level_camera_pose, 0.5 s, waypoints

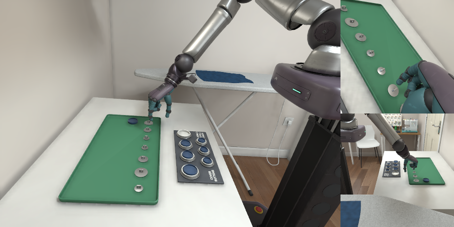R -14 362 706, 3 100 -5, -85 0 -52, 39, tips 15 10 124, 15 84 126, 6 43 74, -10 40 66, -22 39 59. Camera 433, 4 44 90, 100 -8 0
R496590427503600495415500448039t500500500i500500500m500500500r500500500l500500500

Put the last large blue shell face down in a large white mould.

R468595439500600500415500448039l501500499
